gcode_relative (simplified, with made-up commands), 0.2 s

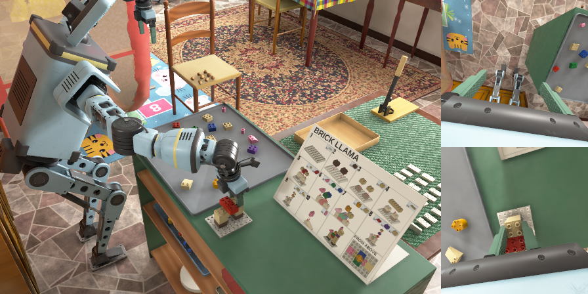R 327 -818 85, 20 -1 -98, 0 -100 1, 30. L 431 19 317, 0 0 -100, 0 -100 0, 110. Base. Camera -220 -1573 1036, 43 66 -62, 84 -54 0

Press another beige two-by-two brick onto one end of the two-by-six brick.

T1 G91 G1 X-0.5 Y0.2 Z9.9 A0.1 B0.2 C-0.1 S0.1
